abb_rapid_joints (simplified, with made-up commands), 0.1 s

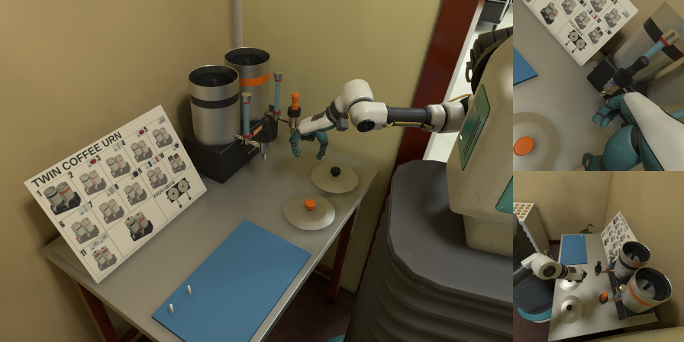R joints -22 43 127 22 -63 29, 357 -342 159, 0 0 -100, 100 -1 0, 47, tips 15 16 124, 23 77 126, 7 78 125, -10 41 66, -22 39 60. Torso joints 450. Base. Camera 232 556 833, 23 -73 -64, -95 -30 1
MoveAbsJ [-22.5,43.1,127.5,22.3,-62.9,28.7], v10, fine, tool0;
g_MoveTo 46.7;
Set_thumb [14.8,15.9,124.4];
Set_index [23.4,77.2,125.5];
Set_middle [6.8,77.9,125.0];
Set_ring [-9.8,40.6,65.9];
Set_little [-21.5,39.0,59.8];
Set_torso [449.5];
Set_base [0.0,0.0,0.0];

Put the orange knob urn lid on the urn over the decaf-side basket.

MoveAbsJ [-22.3,41.7,127.6,21.8,-63.3,27.5], v60, fine, tool0;
Set_thumb [14.7,15.8,124.3];
Set_index [23.5,77.9,125.1];
Set_ring [-9.8,40.6,65.4];
Set_little [-21.4,39.1,59.8];
